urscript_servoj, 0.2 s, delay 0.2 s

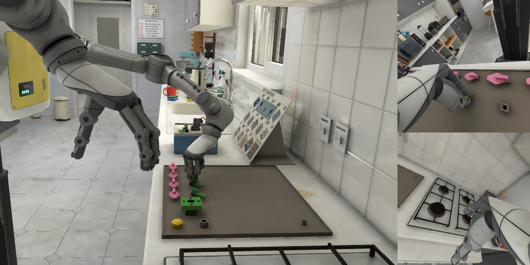R joints 66 109 -70 101 -88 48 -155, 547 -526 302, 0 0 -100, 98 -18 0, 104, tips 9 -10 133, 25 112 135, 6 113 135, -11 113 131. L joints 74 32 -81 73 121 -67 -83, 628 46 37, 0 0 -100, 58 81 0, 0, tips 17 -41 134, 18 -60 136, 7 -48 72, -11 -44 63. Torso joints 850. Base. Camera 712 -1042 479, -6 97 -25, 100 7 3
servoj([1.1501, 1.8938, -1.2185, 1.7685, -1.5409, 0.8443, -2.7018]) # right
rq_move(0) # right
set_thumb([0.009, -0.010, 0.133]) # right
set_index([0.025, 0.112, 0.135]) # right
set_middle([0.006, 0.113, 0.135]) # right
set_ring([-0.011, 0.113, 0.131]) # right
servoj([1.2862, 0.5646, -1.4067, 1.2663, 2.1154, -1.1708, -1.4511]) # left
rq_move(255) # left
set_thumb([0.017, -0.041, 0.134]) # left
set_index([0.018, -0.060, 0.136]) # left
set_middle([0.007, -0.048, 0.072]) # left
set_ring([-0.011, -0.044, 0.063]) # left
set_torso([0.850])
set_base([0.000, 0.000, 0.0000])

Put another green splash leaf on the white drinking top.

servoj([1.1484, 1.8938, -1.2199, 1.7700, -1.5426, 0.8411, -2.7001]) # right
set_middle([0.007, 0.113, 0.135]) # right
servoj([1.3108, 0.5868, -1.4062, 1.2965, 2.1300, -1.1774, -1.4312]) # left
rq_move(254) # left
set_thumb([0.018, -0.054, 0.129]) # left
set_index([0.020, -0.043, 0.129]) # left
set_middle([0.007, -0.049, 0.068]) # left
set_ring([-0.011, -0.047, 0.060]) # left
set_torso([0.852])
set_base([0.000, 0.000, -0.0001])
